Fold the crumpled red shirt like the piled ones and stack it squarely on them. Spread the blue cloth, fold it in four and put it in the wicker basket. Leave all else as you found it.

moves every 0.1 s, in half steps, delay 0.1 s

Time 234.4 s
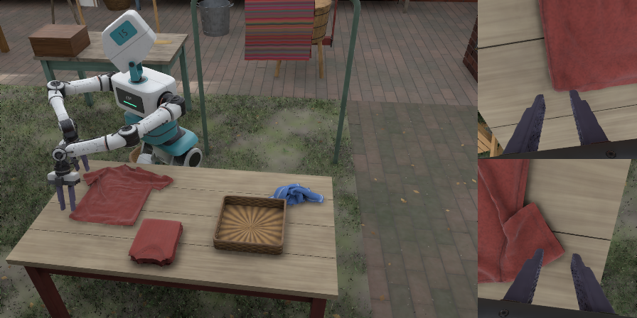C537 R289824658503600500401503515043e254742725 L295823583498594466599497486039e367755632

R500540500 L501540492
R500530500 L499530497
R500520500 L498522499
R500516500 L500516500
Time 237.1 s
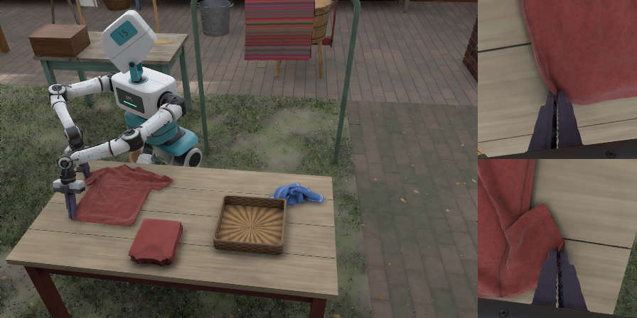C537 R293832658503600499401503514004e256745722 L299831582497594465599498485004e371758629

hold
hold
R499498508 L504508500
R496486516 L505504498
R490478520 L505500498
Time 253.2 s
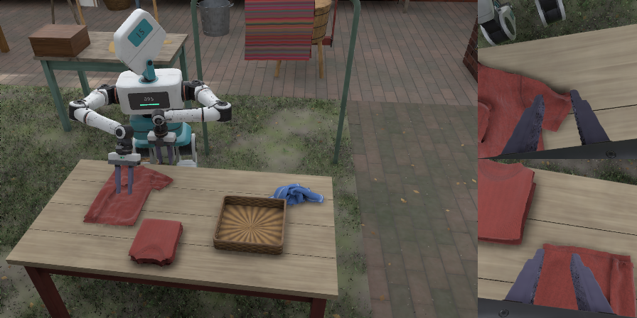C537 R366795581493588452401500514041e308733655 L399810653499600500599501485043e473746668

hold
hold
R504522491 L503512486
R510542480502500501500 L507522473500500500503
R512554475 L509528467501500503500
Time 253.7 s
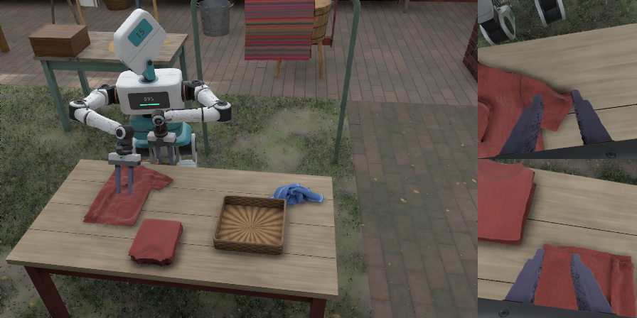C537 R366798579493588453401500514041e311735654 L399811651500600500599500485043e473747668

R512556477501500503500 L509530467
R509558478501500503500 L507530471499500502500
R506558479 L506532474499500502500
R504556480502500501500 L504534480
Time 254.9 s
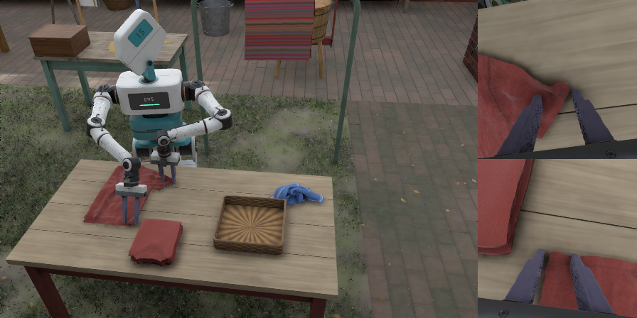C537 R368830569491589455401497515041e324755653 L401831641497600501599503485046e473757668

R500508500 L500508500
hold
hold
R500506500500500500495 L500506500500500500496
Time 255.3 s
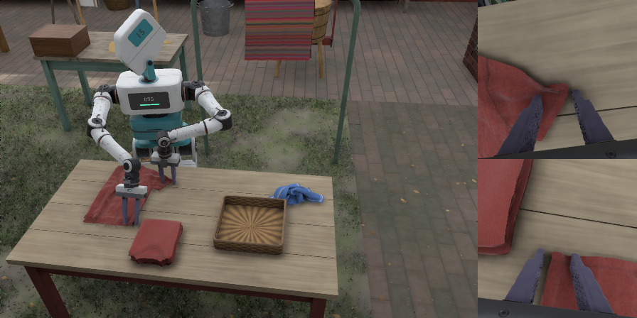C537 R368830569491589455401497515041e324755653 L401832641497600500599503485046e473757668

hold
hold
hold
hold
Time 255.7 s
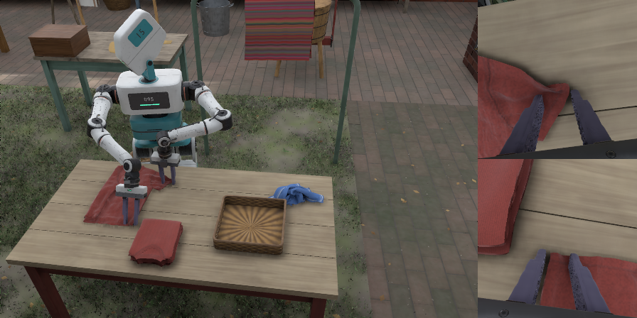C537 R368830569490588454401497515036e324755653 L401832641496600500599504485043e473757668

hold
R500506500502500501495 L502506501501500498494
R499506502 L497506501
R497506501501500498493 L497506501501498498490
R496506500 L496506500501500498490
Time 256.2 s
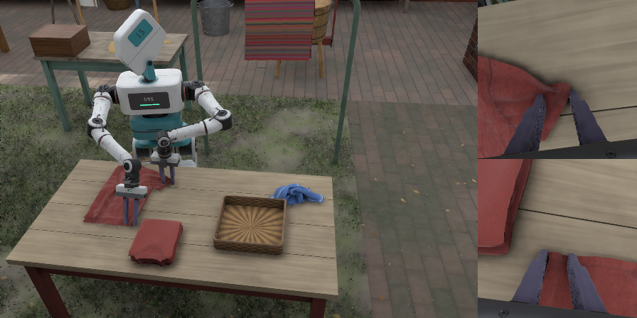C537 R368830569490588454401496515024e324755653 L400832641496600500599504485027e473757668

R496506500501500498496 L496508500501500498496
R495506502 L495508502
R495508502500500500496 L495508502501500498493
R493508501 L493506501
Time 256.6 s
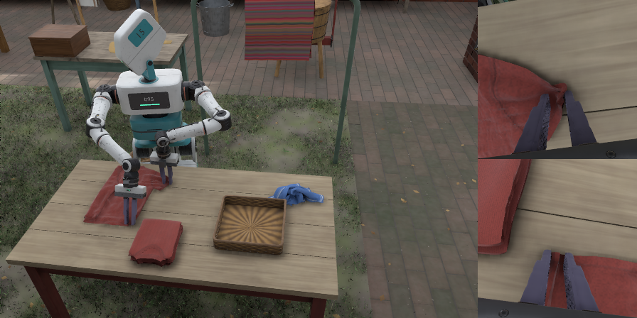C537 R367830569491588454401497515017e322755653 L399832641496600500599504485017e471758667

R493508501502500501495 L493508501501500498495
R493508501 L493508501500500500500
R494508500503500499494 L495508502500500500494
R493508501503500499494e496496499 L493508501500500500494
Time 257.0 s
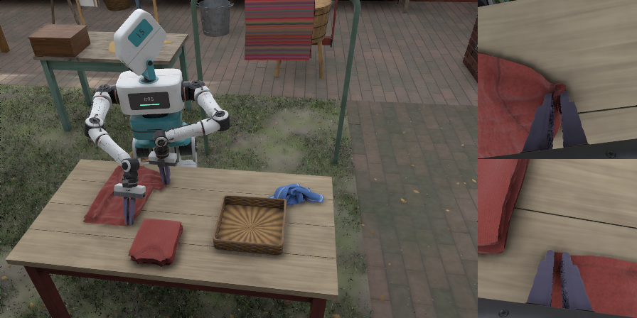C537 R366830570490588454401497514004e321754653 L398832641497600500599503485004e470758667

R493508501 L493508501
R488508502 L490508503
hold
L495508502
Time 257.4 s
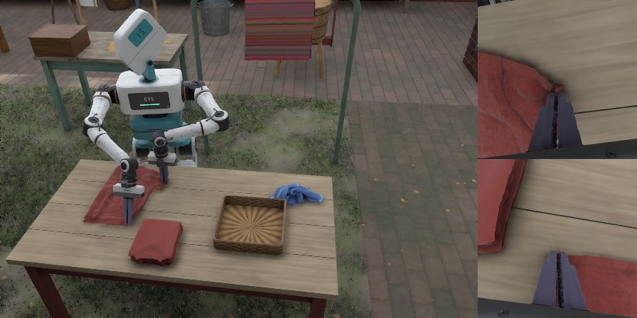C537 R365830570491589454401497514004e319753653 L396832642497600500599503485003e469758666

R497508501
hold
hold
hold
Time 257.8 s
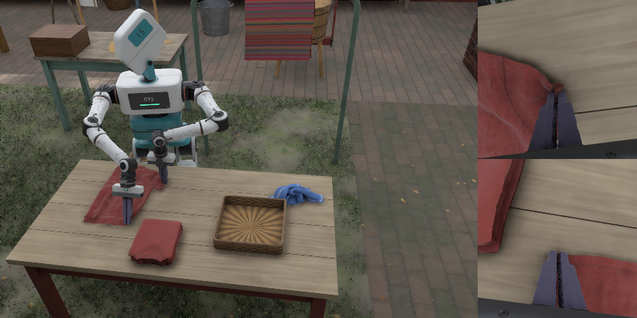C537 R364830570491589454401497514004e319753653 L396832642497600500599503485003e469758666

R497504501 L500500504
R497502501 L501492507
R498500499 L504486506
R498496499 L502480505
R498492499499500497500 L496476505502500501500
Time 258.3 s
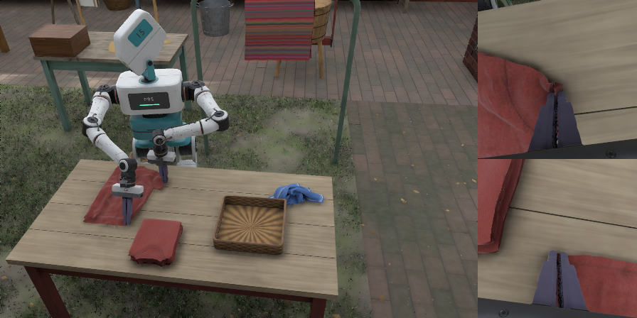C537 R364830570491589455401497514004e319753653 L396829643497600500599503485003e470756666

R496490500500500496500 L488474504
R493488501500500494500 L482470501503500499500
R493488501499500491500 L480468503
R491488501499500491500 L473466504502500501500
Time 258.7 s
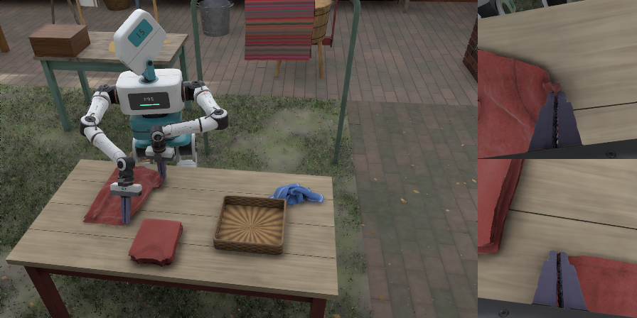C537 R363828570494589455401501514004e314751653 L394823644497600501599503485003e467753665

R489488500499500491500 L468466504502500501500
R487488501500500489500 L463466507
R484490502502500490500 L458468507503500499500e462478487
R484490502502500490500 L450472506e456476487
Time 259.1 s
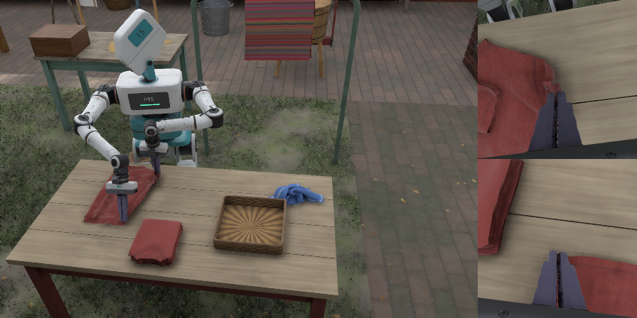C537 R360825570501589454401508514004e307750653 L386816645497600503599503485003e460750662

R484490502500500489500 L445476508502500501500
R480492503499500487500 L442480509504500501500
R480492503501500487500 L440482510
R480496503500498489500 L436490509502500501500
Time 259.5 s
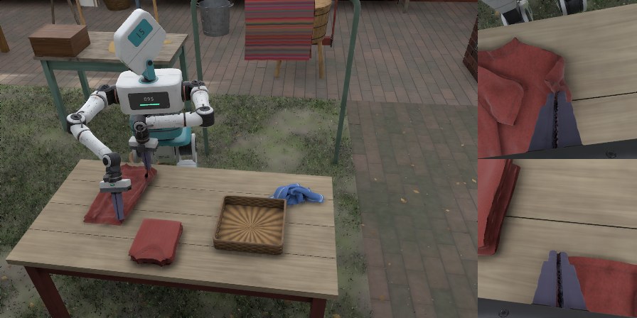C537 R356823571509588454403517514003e298750655 L374810647497600505599504486003e448747660

R480498503500498489500 L436498509502500501500
R477502504501500487500 L436506509502500501500
R479504504501500487500 L438510510502500501500
R481506503500500489500 L441516509502500501500
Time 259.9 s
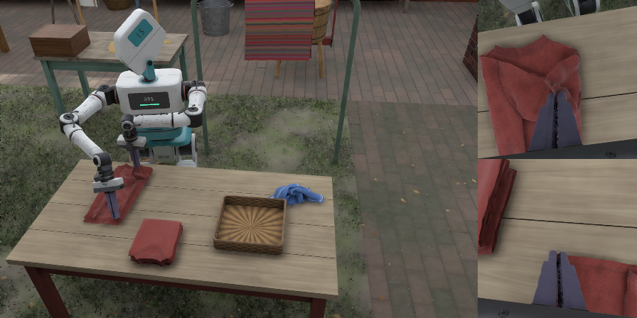C537 R352823571517587454404526514003e289751657 L360810649497600507599504486003e434748659

R482504501500500489500 L445520508
R484506502500500489500 L449526508501500503500
R484508502500500489500 L454530507502500501500
R487510501499500491500 L461530506502500501500e461512506
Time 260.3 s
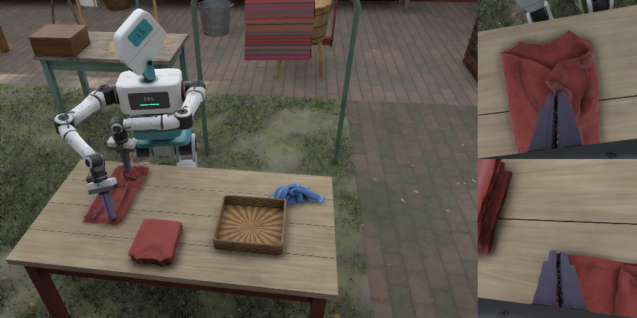C537 R347824572525585454407534514003e283753660 L347816651497600509599504486003e423751660

R488510502499500491500 L465530506e468508504
R491510501499500491500 L473532504502500501500
R491510501499500491500 L477532504
R493510501501500492500 L480528501
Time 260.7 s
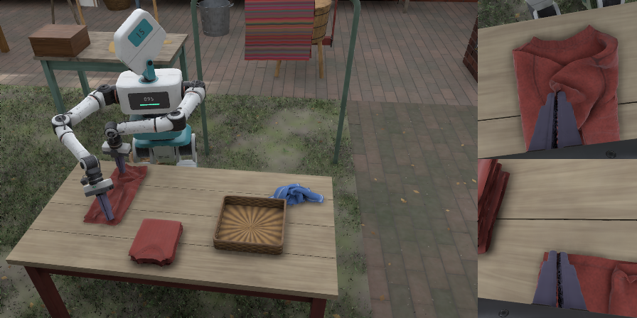C537 R346826572530583454409540514003e279756662 L341822652497599510599504486003e416754661

R496508500500498494500 L487524501501500503500
L493514501
L498504499500500500500
L500500500
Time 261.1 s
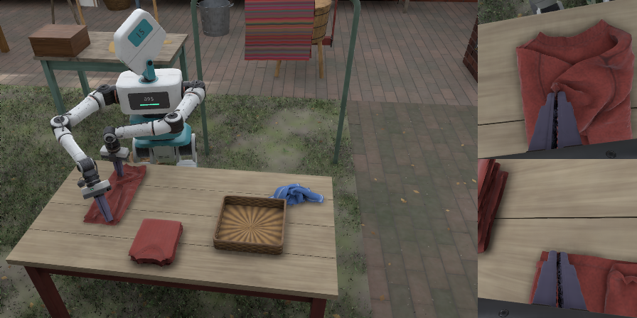C537 R345827572533582454411543513003e278757662 L338826652496599511599505486003e414756662

hold
hold
R500502500 L500502506
L497504514
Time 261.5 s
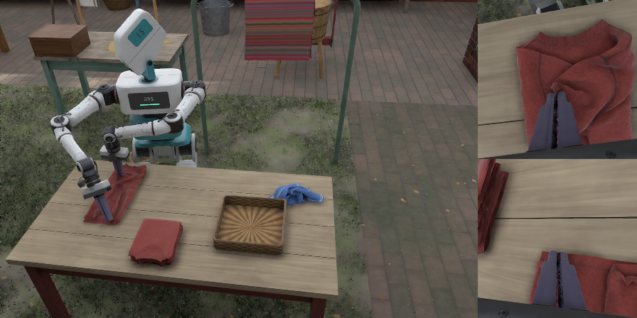C537 R345828572533582454411543513003e278757662 L338827653496599510599505486003e414756662

R500504500 L498504516
R500504500500500500514 L499502514500500500515
L499502508
hold
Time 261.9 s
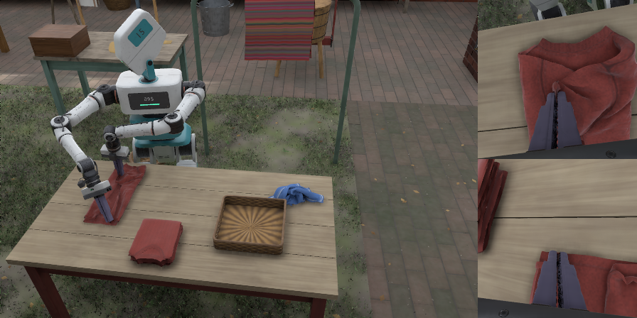C537 R345828572533582454411543513003e278758662 L338827655496599510599505486003e414756662

hold
hold
hold
L498498499
R495496502 L491496501
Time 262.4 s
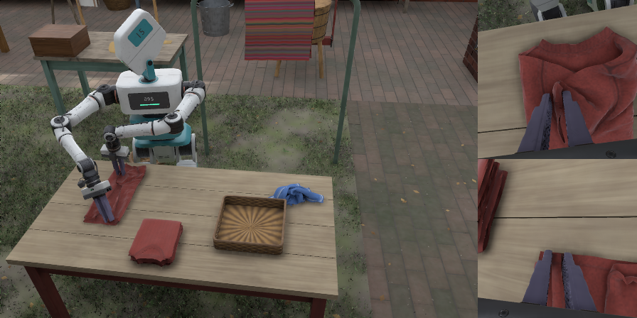C537 R345828572533582454411543513017e278758662 L338827656496599510599505486018e414756662

R488490502500500500503 L484492502500500500503
R484484502 L486484503
R483480504500500500506 L493478501500500500508
R481470505 L500468500
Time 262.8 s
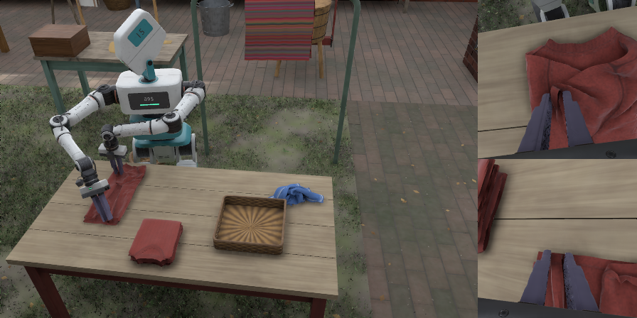C537 R341825573533582454411543513026e275756664 L335824656496599511599505486026e412755662

R480460507501502498504 L504460500500502500504
R481454510503504499500 L509454499498504499500
R486452514505506498500 L514454497497508501500
R489450522510512496500 L527454498495516502500e529470492
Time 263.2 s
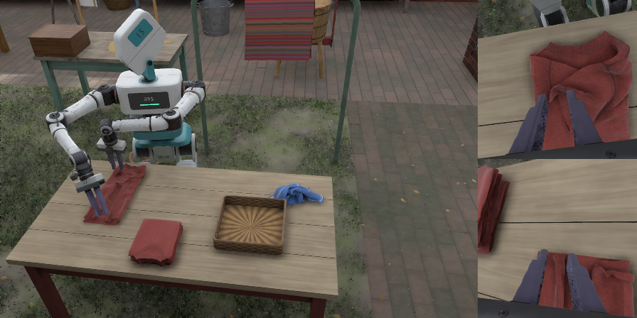C537 R338817575533583454411544515030e271752666 L337815656497599510598505483030e414750662

R492450531515518495503 L539456499493526501504e538464491
R493448540516520493500e484466513 L553456496491530501500e553470491
R491450548516522491500e480466518 L566458496491530501500
R493450555518522492500 L577458496490530503500
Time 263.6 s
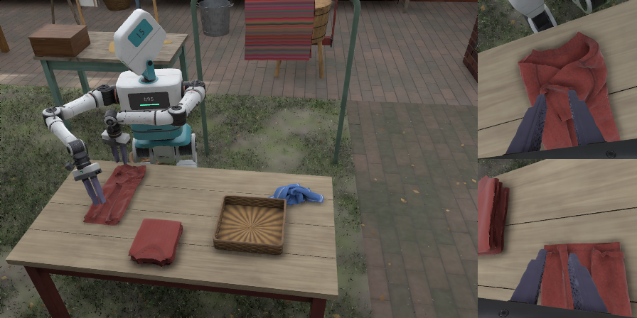C537 R336805582531585458417546532033e267745670 L346806655496600504593505464034e426744660

R494452562518520492504 L583460497491532501504
R497454566517520494500 L588464494491532501500
R496460569517522494500 L586466496491530501500
R497466568518522492500 L583470497491530501500
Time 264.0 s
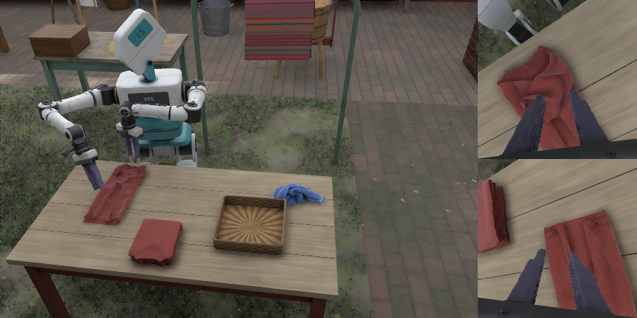C537 R335794598529589465428544553037e262740675 L367796654494600496580503441038e445741660

R497472566520522493503 L579474497493530501500
R500480565521524496500 L571478496495530502500e572494520
R503484564522524498500 L564480497495530502504
R505488562524526499500 L559482498497530503500
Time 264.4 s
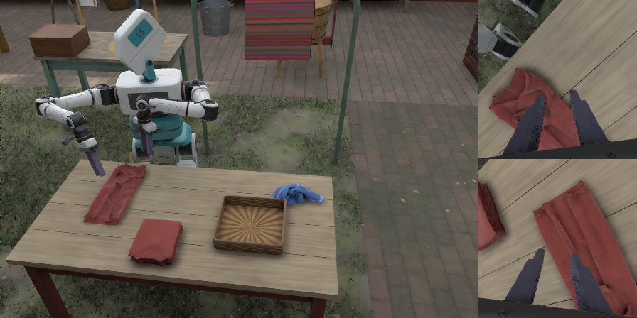C537 R334789613527593474441538571040e260737679 L383791653490599492564500423038e463740664

R509488564524526499500e503478503 L558484500499528504500
R514490566523526501500 L556484499499528504500
R517490565523526501503 L553486497499528504503
R520492564523524501500 L550488499499528504500
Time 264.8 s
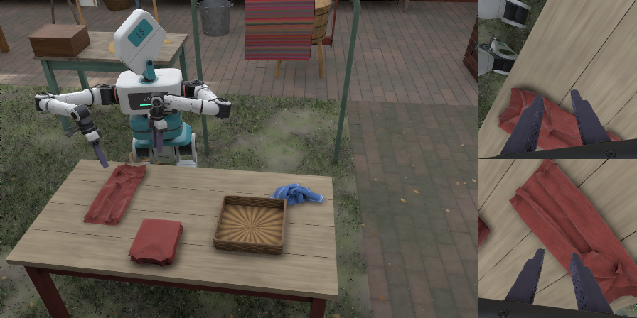C537 R337786627523596485457524587040e260733679 L396787653485599494546501411043e476743670

R522494565522524500500 L550488499499528504500
R523494565522524500500 L548492500497528503500
R523496565522524500500 L546494499497526503500
R522498563522524500500 L544494498499524504500
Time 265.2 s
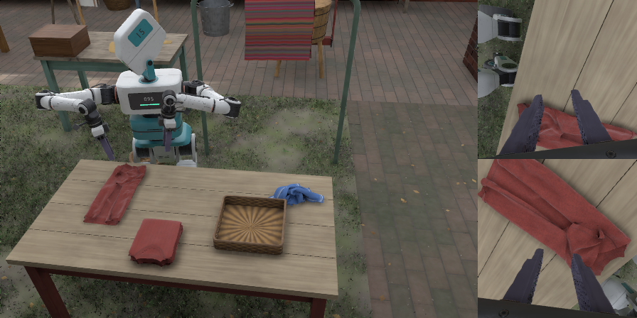C537 R342785640521598495472511595043e262730678 L405785653481598495528500404043e486746677

R522498558520522499500 L539496499499524504500
R514498536 L522498500
R504500512504504500500 L506500500500504500500
hold
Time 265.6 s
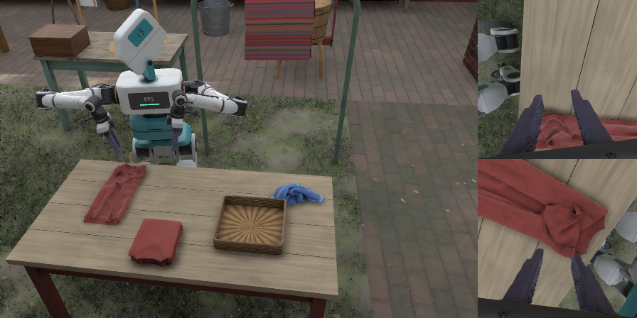C537 R345784650521598503485500599043e263729678 L412785653478598497515500401043e490748681

hold
B500500499
B500500490
B500500474
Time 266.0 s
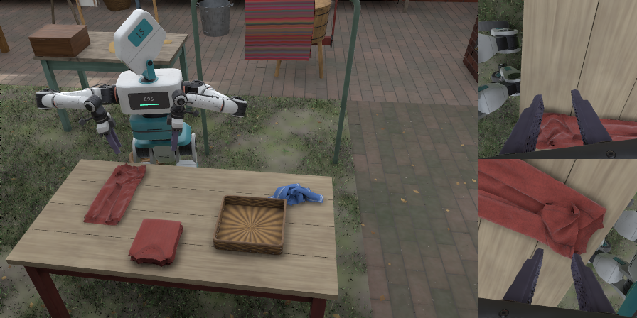C537 R345785650521598503485500599043e262729679 L411785652478598497515500401043e490748680

L498500499 B500500457
L496500499 B500500445
R498500499 B500500438
B500500437
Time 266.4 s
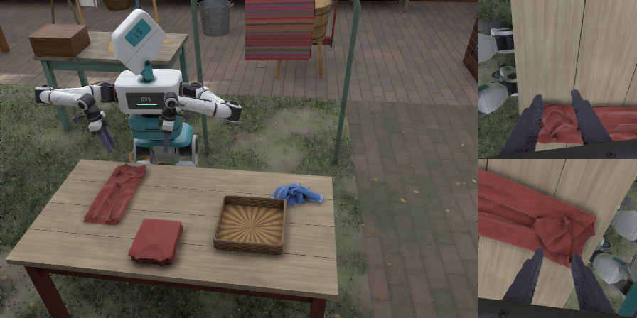C537 R329785656522598500502500600043e253729698 L395785647478598500498500400043e477748662

B500500442
B500500453
B500500469
B500500487
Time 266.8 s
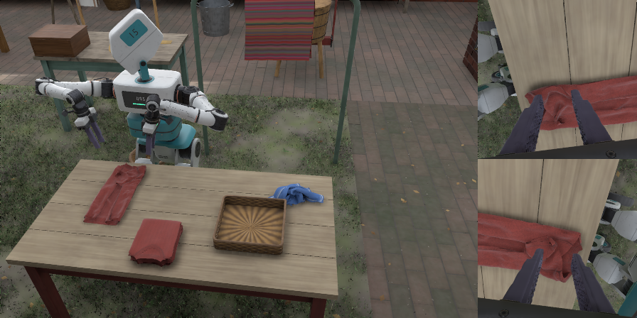C537 R317785663522598497516500599043e247729716 L381785646479598503485500401043e464747648

R503500499 L504500500
hold
hold
L497500501
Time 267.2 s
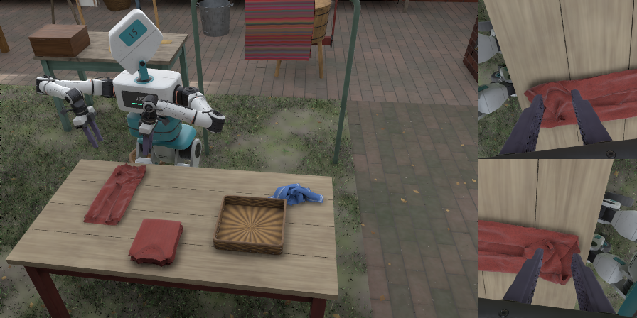C537 R317785663521598496517500599043e247729716 L381785646479598504484500401043e464748648

hold
hold
hold
R512522513497494501503 L490522524498504499503
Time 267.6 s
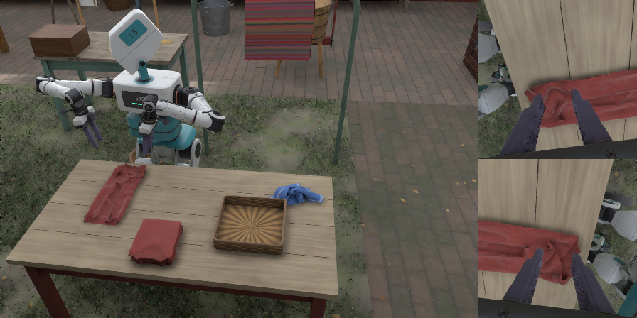C537 R317785664521598496516500599043e247729716 L380785646479598503484500401043e464748648

R524544525497488503500 L478544549496510499505
R529554531496486505500 L474554561494512498500
R529556531494486504500 L474556559494514500507
R529560529495484502500 L475560557494514498500
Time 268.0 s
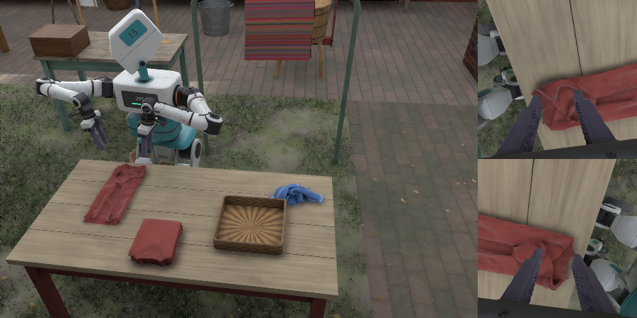C537 R323797670519598495505504600046e247732715 L375797659480598501474496404050e460751646

R528562526495482502503 L475562552493516497500
R525562523494482504500 L477562542492516499500
R521560517494482504500 L482562534494516500504
R518562509494484504500 L485562522496512499500
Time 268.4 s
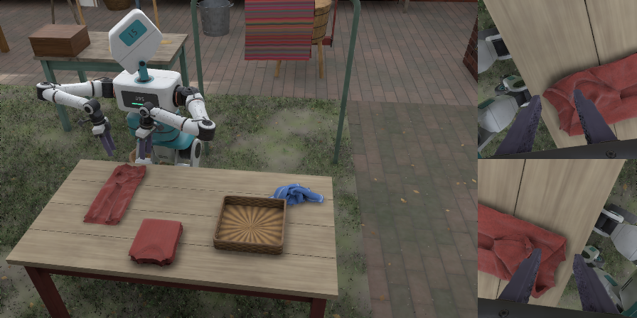C537 R328809674517598493493508599049e249737710 L371810667482598498464491407054e452758643

R516564504495490502500e509522478 L485562511496508499500
R513562501e511522478 L488562504498504499500
R509558499500498500500e510524480 L491560501
R505550498 L496550500
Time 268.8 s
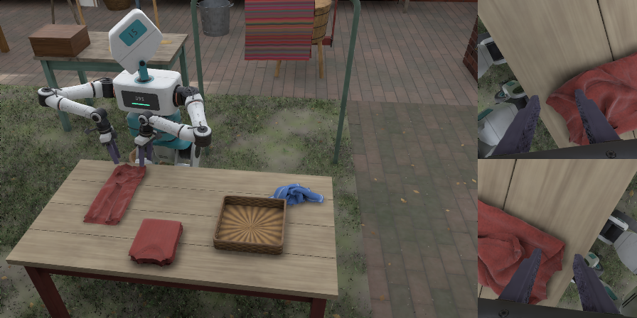C537 R331825675516598492487510599049e251742705 L368825669482598497460490409054e449765644

R503540499 L497538501
R500528500 L498528499
R500520500 L500522500
R500514500 L500514500
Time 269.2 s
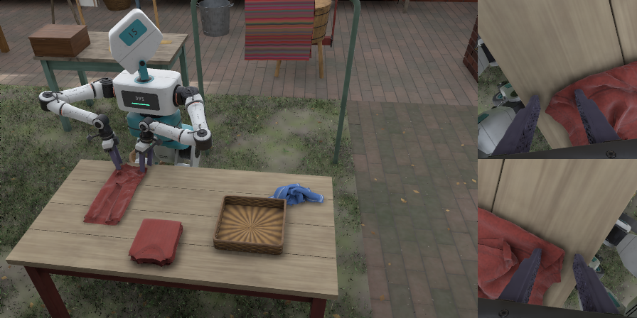C537 R331831675516598492488510599049e251746703 L367831669482598497460490409054e449769644

R500510500 L500508500
hold
hold
R500504500500500500494 L501506498500500500493
hold
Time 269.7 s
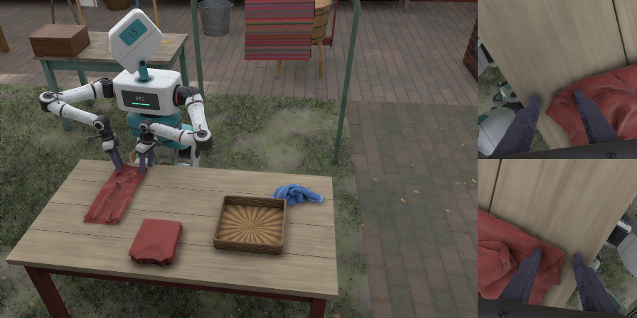C537 R331831675516598492488510599049e252746703 L367831669482598497460490409054e450769645

hold
L498504495
R500504494498500499493 L497504492497500501492
R501502492 L496504490
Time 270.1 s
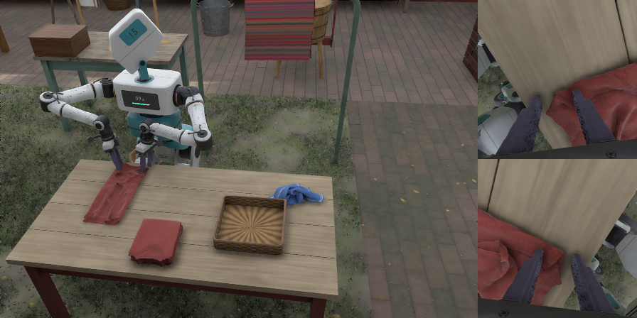C537 R331831675516598493488509599038e252746703 L367831669483598498460491409041e449769645

R501502492498500499494 L496502490497500501492
R501502487 L494502487
R499502491500500500490 L496502490500500500490
R501502492500500500490 L496500490499500502490
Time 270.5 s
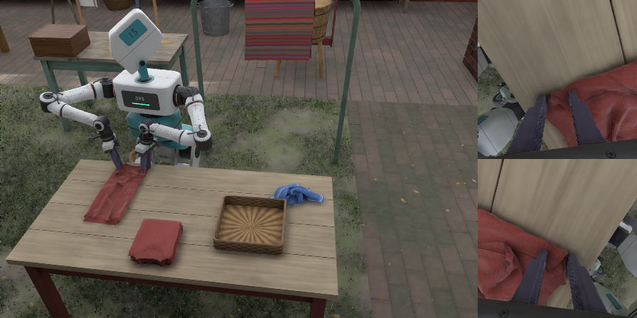C537 R332831673516598492488510599024e252746703 L367831668482598497460490409025e449769644

R500500494500500500495 L497500492500500500494
R500500494 L497500492
R500502494500500500493 L497500492500500500490
R501500492 L499500493
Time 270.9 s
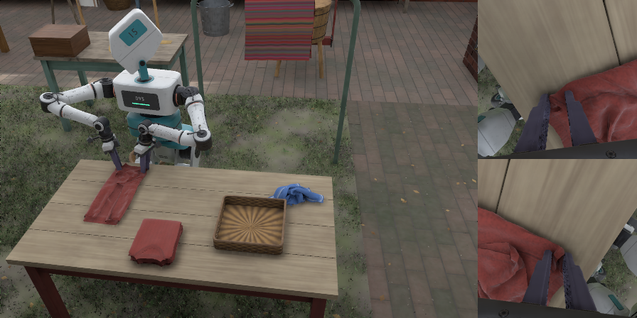C537 R332831672516598492488510599012e252746702 L366831666482598497460490409015e449769644

R500500494500500500494 L499500493500500500492
R500502494500500500494 L497500492500500500493
R500502494 L497502492
R501500492 L496502494
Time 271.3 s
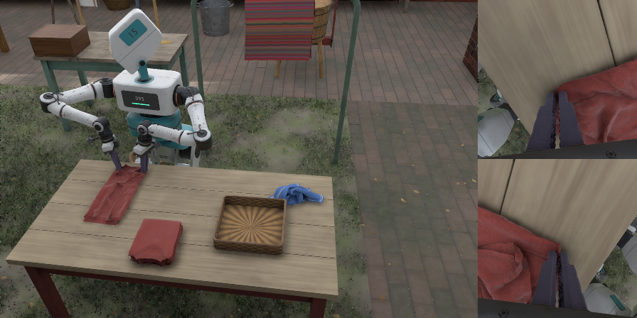C537 R332831671516598492487510599004e253746701 L365831664482598498459490409006e449769644

L498502495
hold
hold
hold
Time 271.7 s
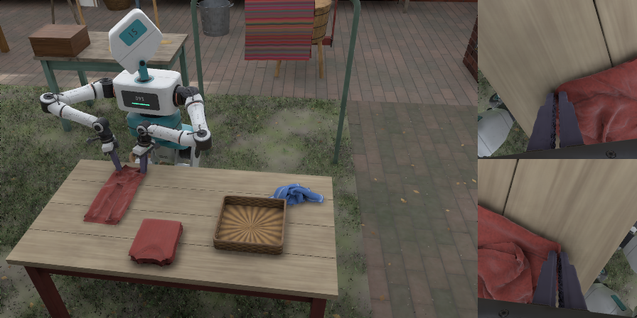C537 R332831670516598492488510599004e253746701 L365831664482598498460490409006e449769644

R499486493500502500500 L499486493498498499500
R498472484500504500500 L497470486497496501500
R497464480498504499500 L497462481497496501500
R496460477498504499500e501474503 L497460480498496499495e497470492
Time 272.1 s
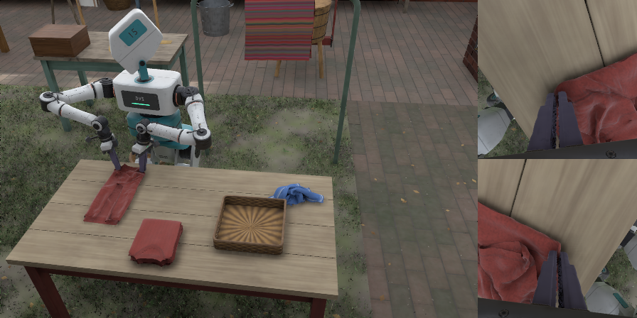C537 R332826667516598491490511599004e253744702 L365825661482598496462489408005e449766644

R495456474497506501500 L495458474497494501500
R496456473497506501500 L495456470497494501500
R496456466497506501500 L496456466498494499500
R493456463496506500500 L493456465497494501500
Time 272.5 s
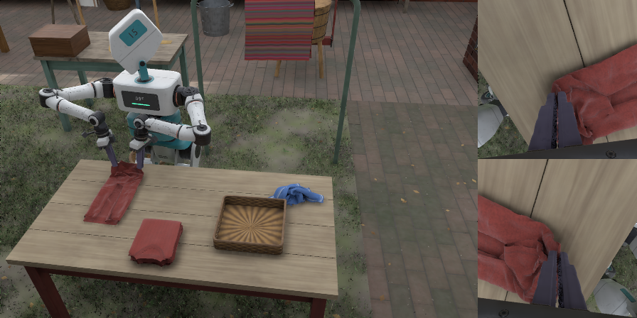C537 R330815659515598488495513599004e254739702 L363815654482598493466487407004e448760643

R492456460496506499500 L492456460496494500500
R492456456498506499500 L494456457496494500500
R493460452497506501500 L491458451496494500500
R492462449496506500500 L493462448496494500500
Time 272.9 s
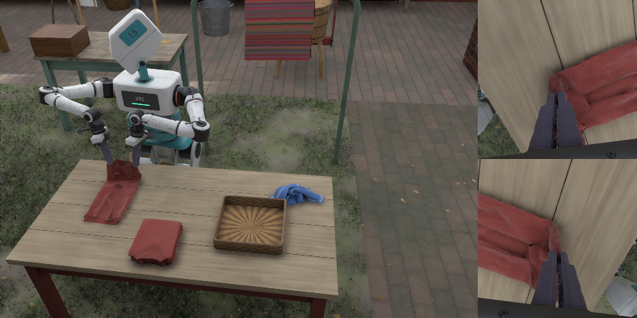C537 R329805650514598485499515599004e256735701 L362805644482598490470484406003e447755642

R490464444496508500500 L491466447497492501500
R491468442496508500500 L490468444497492501500
R491474441496506500500 L491472441496492500500
R490478438496506500500 L490478438496492500500
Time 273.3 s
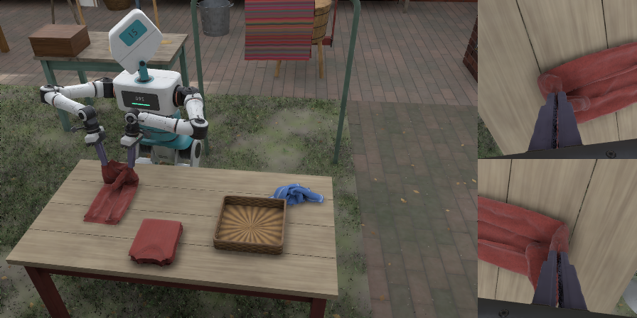C537 R327799638514597482504517598004e259733698 L360799633482598487475483405003e445751641

R489482437496508500500e523490481 L489484437495494502500
R489488435496508500500e526492478 L489488435495494502500
R489494435496508500500 L489494435496492500500
R489502437496508500500 L489502435496492500500
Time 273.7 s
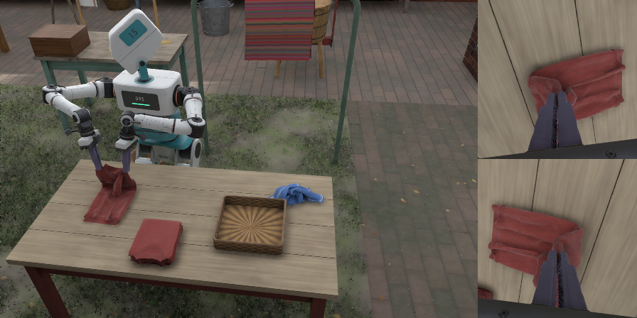C537 R325796624512597479509520598004e264732693 L358796619483597484480481404003e441750641

R489508437495508502500 L489508437495492502500e484496498
R490514438495508502500 L490514438495492502500
R490518438496506500500 L491518441495492502500
R490522440496506500500 L491524442496492500500
